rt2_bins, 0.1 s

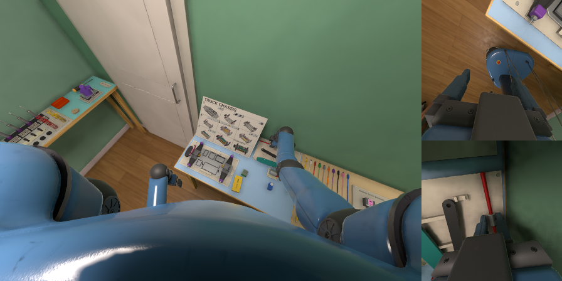R 614 -379 840, 20 -6 -98, 94 -27 20, 22. L 255 250 904, 0 0 -100, 0 -100 0, 94. Base. Camera 96 7 1727, 49 5 -87, 11 -99 0

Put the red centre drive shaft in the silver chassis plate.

0 128 128 128 128 128 128 255 128 128 128 128 128 128 0 128 128 128
